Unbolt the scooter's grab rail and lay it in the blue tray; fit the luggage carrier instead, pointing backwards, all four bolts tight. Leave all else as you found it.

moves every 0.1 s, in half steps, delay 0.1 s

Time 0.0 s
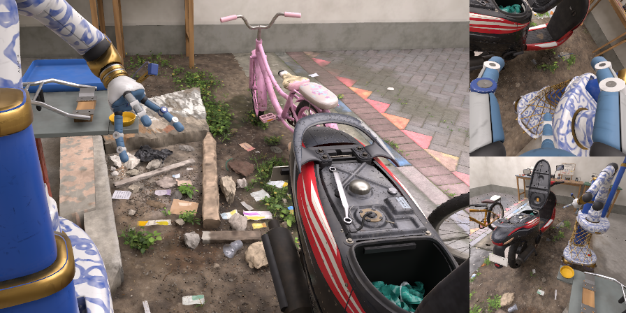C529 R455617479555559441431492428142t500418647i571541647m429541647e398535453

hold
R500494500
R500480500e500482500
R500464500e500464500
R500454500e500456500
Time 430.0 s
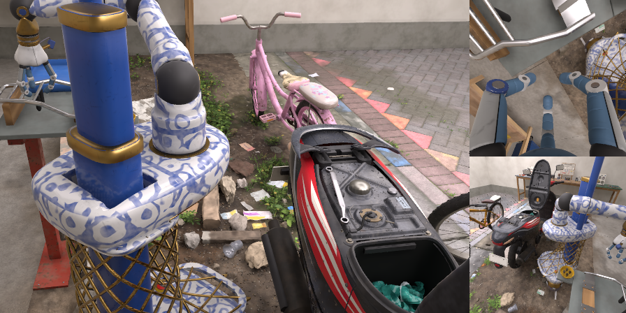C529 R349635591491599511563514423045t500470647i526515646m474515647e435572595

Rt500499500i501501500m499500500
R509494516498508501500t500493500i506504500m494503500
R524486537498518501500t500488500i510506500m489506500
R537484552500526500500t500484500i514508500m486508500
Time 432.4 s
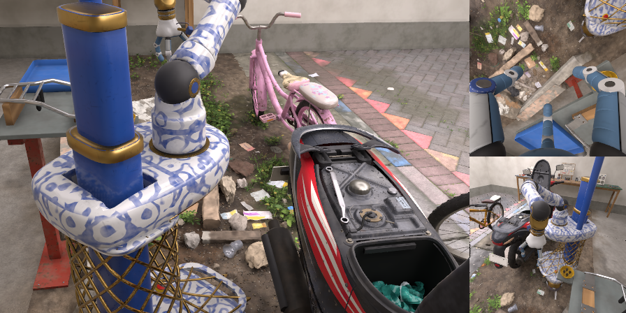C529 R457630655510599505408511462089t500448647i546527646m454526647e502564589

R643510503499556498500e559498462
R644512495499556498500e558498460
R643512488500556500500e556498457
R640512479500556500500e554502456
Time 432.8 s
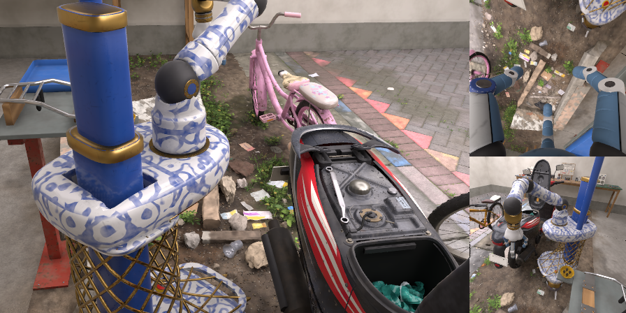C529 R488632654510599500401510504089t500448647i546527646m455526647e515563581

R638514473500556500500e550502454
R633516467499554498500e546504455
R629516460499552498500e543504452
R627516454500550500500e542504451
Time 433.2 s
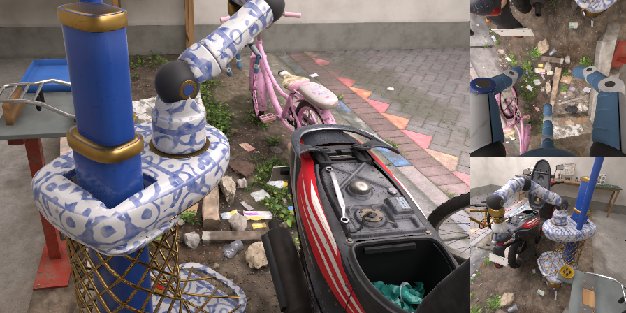C529 R517636647509600496410510544089t500448647i546527646m455526647e525564570

R623516449500550500500e539504450
R612518446500548500500e535504451
R606520442499546498500e530506453
R604518439499546498500e528506452
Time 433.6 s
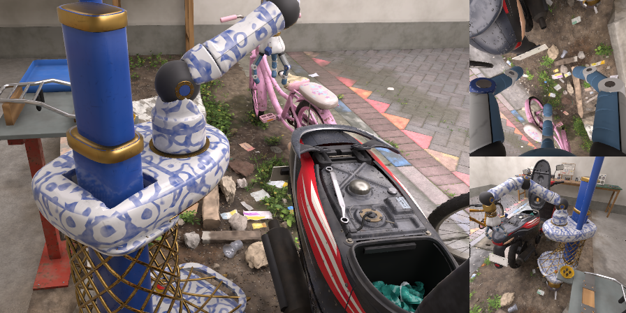C529 R542640635506600493432509573089t500448647i546527646m455526647e533566559

R595518439500544500500e526506454
R585520439500540500500e522506455
R581520438499538498500e520510456
R574518439499536498500
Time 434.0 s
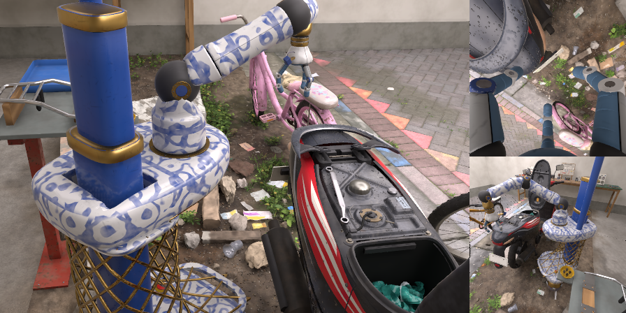C529 R562644622504600492458509590089t500448647i546527646m455526647e539568550

R567518440500532500500
R559520443502530499500
R552522450502528499500
R534516466500518500500
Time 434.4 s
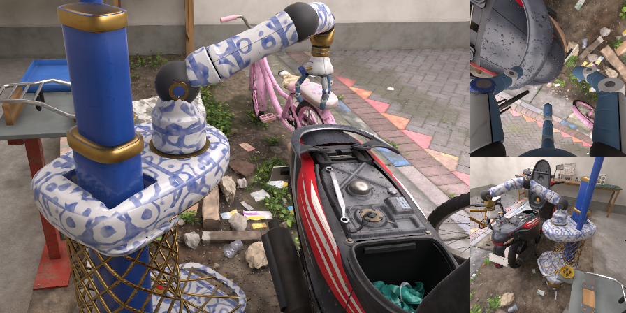C529 R576649608501600492482508598089t500448647i546527646m455526647e542569542

R514506485
hold
R498500501499500498500
hold
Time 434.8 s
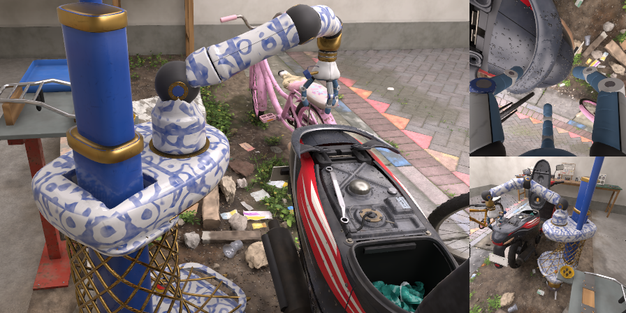C529 R577649607501600491483509598089t500448647i546527646m455526647e542569541

hold
hold
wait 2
R500506497i499499500m501499500
R502516496497500500500t500506500i493495500m507496500
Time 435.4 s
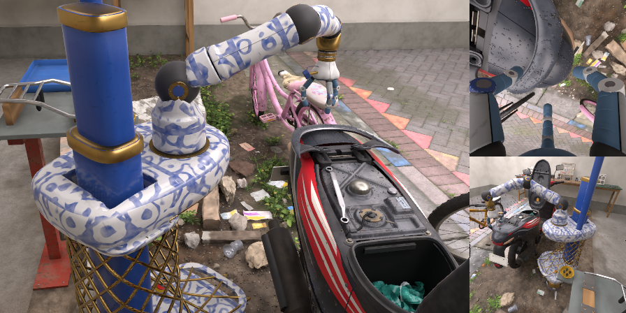C529 R577650607502600491483509598089t500448647i545526647m455526647e542569541

R503528492t500502500i498499500m502499500e508518501
R502538490494500500500t500507499i492495499m508495499e508522501
R502540487t500499500i502501500m498501500
R502540490496500498500t500498500
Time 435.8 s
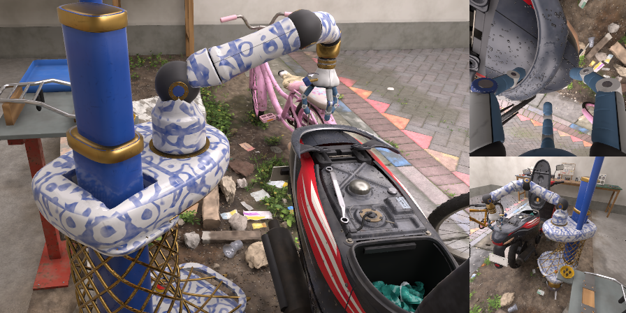C529 R577657605502599488483512598077t500453646i540523646m460523646e544573542

R502536493
R500530497
R499522498
R499514498
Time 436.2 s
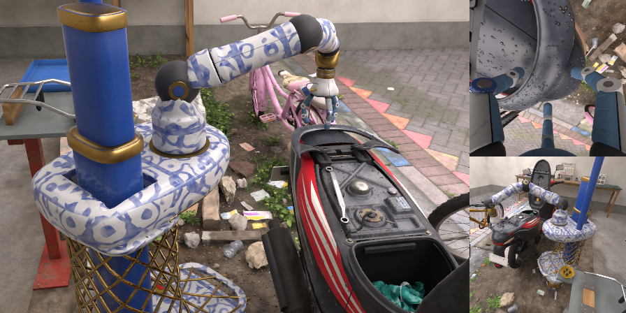C529 R577664604502599487483514598085t500450647i543525647m457525647e544576543

hold
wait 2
R500502500
R500506500
R500508500
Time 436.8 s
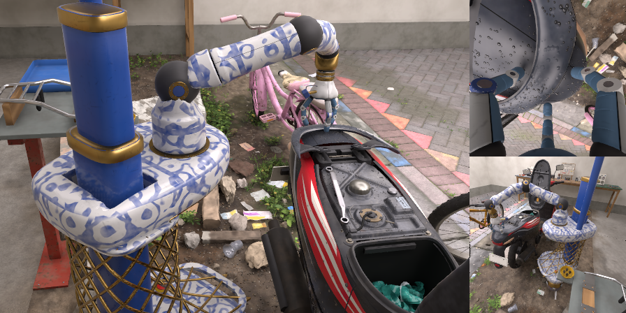C529 R577665604502599487483513598085t500450647i543525647m457525647e544577543

R500508500
R500506500
R500506500
R500506500
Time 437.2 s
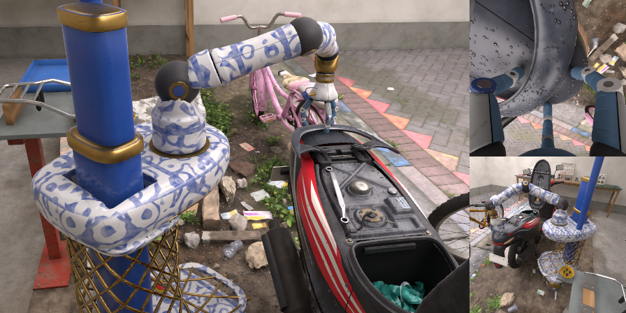C529 R577667604502599487483513598085t500450647i543525647m457525647e545577543

R500500500
hold
hold
hold
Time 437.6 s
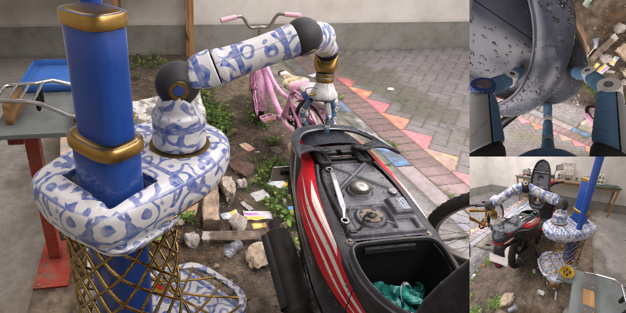C529 R577667604502599487483514598085t500449647i543525647m457525647e545577543

hold
hold
hold
Rt500502500i498499500m501499500
